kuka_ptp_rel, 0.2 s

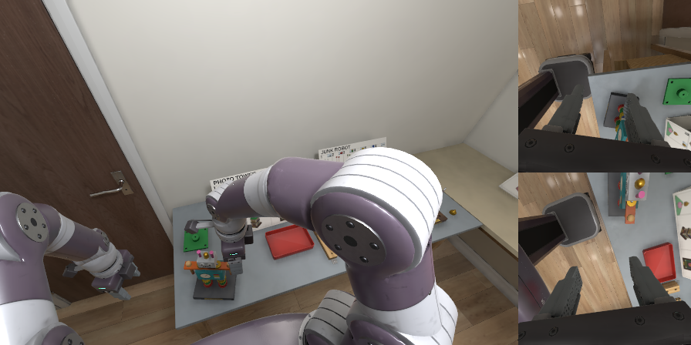R joints -32 -9 27 117 0 45 131, 295 -45 1193, 0 0 -100, 99 -15 0, 65. L joints 15 14 35 108 1 24 -123, 368 268 1058, -1 -1 -100, 95 -31 0, 55. Torso joints 861. Base. Head -17 43. Camera 20 -24 1742, 70 -21 -68, -29 -96 0

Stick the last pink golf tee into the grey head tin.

R: PTP_REL {A1 -0.05, A2 -1.10, A3 -0.31, A4 0.84, A5 0.00, A6 0.57, A7 0.05}
